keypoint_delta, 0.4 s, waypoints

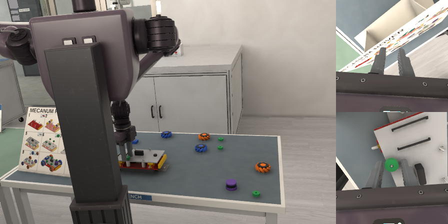R -229 604 1249, 0 100 0, 49 0 87, 33. L -513 350 1393, 0 100 0, 49 0 -87, 22. Base. Camera 1482, -3 32 95, 100 9 0

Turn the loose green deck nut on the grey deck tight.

R500500500541499491458499510 L501500500500500500500500500 B500500500
